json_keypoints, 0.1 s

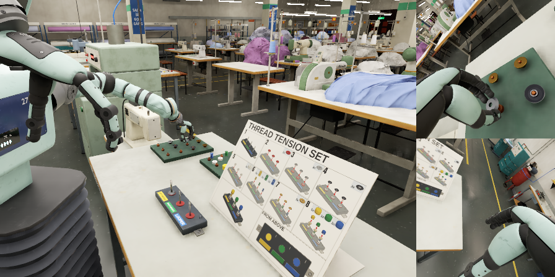R 467 -308 1225, 0 0 -100, 100 0 0, 81, tips 13 -10 103, 18 89 104, 3 90 105. L 376 621 850, 2 2 -100, -50 -87 -3, 20, tips 13 -23 104, 20 -56 105, 5 -56 105. Base. Camera 664 -575 1336, -14 92 -37, 99 15 -1
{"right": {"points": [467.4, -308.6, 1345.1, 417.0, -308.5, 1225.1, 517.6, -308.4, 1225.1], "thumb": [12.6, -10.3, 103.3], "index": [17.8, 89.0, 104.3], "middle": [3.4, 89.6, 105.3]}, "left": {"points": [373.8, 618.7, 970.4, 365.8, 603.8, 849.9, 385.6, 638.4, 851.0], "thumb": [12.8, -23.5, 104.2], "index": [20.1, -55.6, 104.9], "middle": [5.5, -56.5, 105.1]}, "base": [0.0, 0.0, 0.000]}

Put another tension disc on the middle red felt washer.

{"right": {"points": [467.2, -308.8, 1345.2, 416.9, -308.6, 1225.2, 517.5, -308.5, 1225.2]}, "left": {"points": [379.7, 601.6, 996.6, 375.1, 593.1, 876.3, 387.8, 614.8, 876.9], "thumb": [12.8, -27.8, 103.2], "index": [19.8, -53.7, 104.3], "middle": [5.5, -53.8, 104.6]}, "base": [0.1, 0.0, 0.000]}
